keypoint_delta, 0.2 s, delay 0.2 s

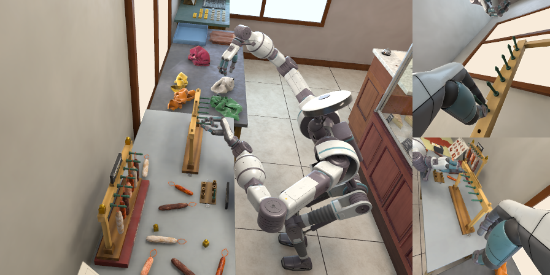R 215 987 1913, 0 100 0, -74 0 -68, 37, tips 22 29 153, 30 87 155, 6 86 154. L 75 1070 1454, -99 -1 12, -9 76 -64, 0, tips 21 -46 152, 25 -69 155, 9 -56 79. Base. Camera 1332, 5 62 78, 100 -8 0

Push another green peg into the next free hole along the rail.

R500500500t500500500i500500500m500500500 L487499499500503503500503503t503486496i502514495m500500500
